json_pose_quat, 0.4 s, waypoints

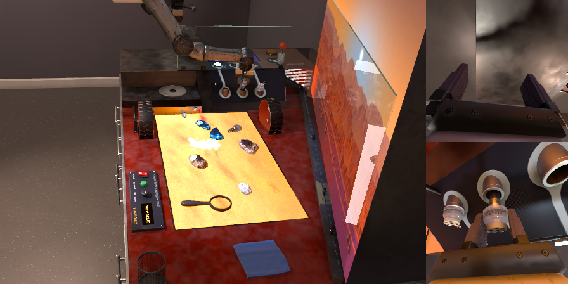R 580 -216 899, 11 42 -90, -97 25 0, 38. L 257 176 1077, 0 0 -100, 0 -100 0, 94. Base. Camera 2 -2290 1757, 18 85 -50, 98 -17 6
{"right": {"position": [0.580, -0.216, 0.899], "rotation": [0.177, -0.596, 0.771, 0.139], "gripper": 0.038}, "left": {"position": [0.257, 0.176, 1.077], "rotation": [0.000, -1.000, 0.000, 0.000], "gripper": 0.094}, "base": [0.000, 0.000, 0.000]}

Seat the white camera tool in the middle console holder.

{"right": {"position": [0.580, -0.217, 0.874], "rotation": [0.177, -0.596, 0.771, 0.138], "gripper": 0.028}, "left": {"position": [0.257, 0.175, 1.077]}}
